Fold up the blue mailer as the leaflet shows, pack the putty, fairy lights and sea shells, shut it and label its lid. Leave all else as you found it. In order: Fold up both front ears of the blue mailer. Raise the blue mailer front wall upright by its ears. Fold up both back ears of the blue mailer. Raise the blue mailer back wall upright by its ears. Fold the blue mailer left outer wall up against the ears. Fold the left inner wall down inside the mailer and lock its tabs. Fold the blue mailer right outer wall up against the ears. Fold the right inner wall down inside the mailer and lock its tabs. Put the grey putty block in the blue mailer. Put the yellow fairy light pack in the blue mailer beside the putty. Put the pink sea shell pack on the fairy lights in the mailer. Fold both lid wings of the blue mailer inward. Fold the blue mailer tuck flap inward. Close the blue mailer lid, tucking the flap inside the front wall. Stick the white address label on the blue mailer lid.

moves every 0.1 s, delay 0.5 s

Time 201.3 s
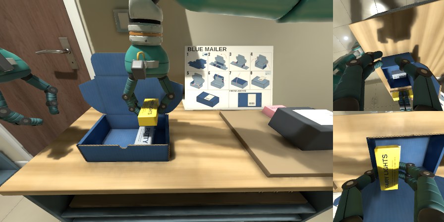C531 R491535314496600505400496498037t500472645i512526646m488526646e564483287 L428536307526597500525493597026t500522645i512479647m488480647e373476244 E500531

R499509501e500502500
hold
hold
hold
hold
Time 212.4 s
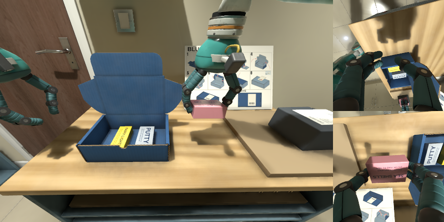C531 R528533313500600505400500499075t500452646i512544647m488544647e596481281 L428536307526597500525493597026t500522645i512479647m488480647e373476244 E500531

R449503501504500500500
R449504500504500501500
R451508500504500501500
R463521501503500500500
R477533501
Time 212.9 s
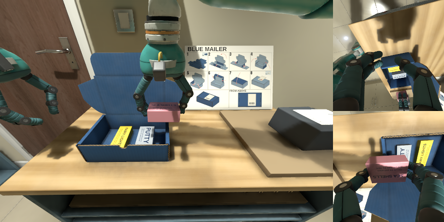C531 R500535313500599510400500499075t500452646i512544647m488544647e572482287 L428536307526597500525493597026t500522645i512479647m488480647e373476244 E500531

R491524500
R498508500
R500500500501500501500
hold
R501500500
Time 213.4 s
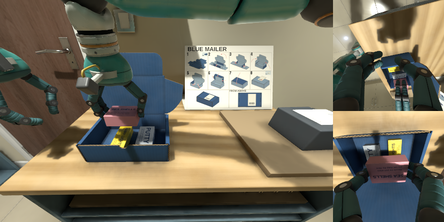C531 R475540313500599516400500499075t500452646i512544647m488544647e547483286 L428536307526597500525493597026t500522645i512479647m488480647e373476244 E500531

hold
hold
R499509500
R497518501
R498519501
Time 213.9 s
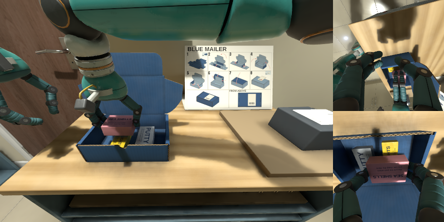C531 R472546313499598517400499499075t500452646i512544647m488544647e544486284 L428536307526597500525493597026t500522645i512479647m488480647e373476244 E500531

R499513501
R500506500
hold
hold
hold
